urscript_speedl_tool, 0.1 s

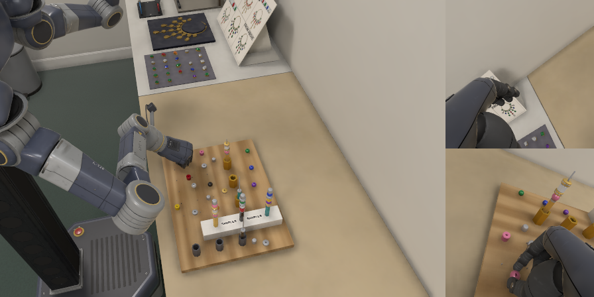R -143 935 794, 1 97 23, 100 0 -6, 3, tips 16 33 124, 16 58 126, 7 44 65, -10 42 58, -22 41 52. L -156 557 1148, 0 100 0, -97 0 -23, 96, tips 15 12 123, 21 -106 124, 4 -106 125, -13 -107 122, -28 -104 102. Base. Camera 974, -1 74 67, 100 1 0

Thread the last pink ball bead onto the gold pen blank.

speedl(in_tool([0.000, 0.000, 0.000, 0.00, 0.00, 0.00]), a=5) # right
rq_move(255) # right
set_thumb([0.000, 0.000, 0.000]) # right
set_index([0.000, 0.000, 0.000]) # right
set_middle([0.000, 0.000, 0.000]) # right
set_ring([0.000, 0.000, 0.000]) # right
set_little([0.000, 0.000, 0.000]) # right
speedl(in_tool([0.000, 0.000, 0.000, 0.00, 0.00, 0.00]), a=5) # left
rq_move(0) # left
set_thumb([0.000, 0.000, 0.000]) # left
set_index([0.000, 0.000, 0.000]) # left
set_middle([0.000, 0.000, 0.000]) # left
set_ring([0.000, 0.000, 0.000]) # left
set_little([0.000, 0.000, 0.000]) # left
set_base([0.000, 0.000, 0.00])
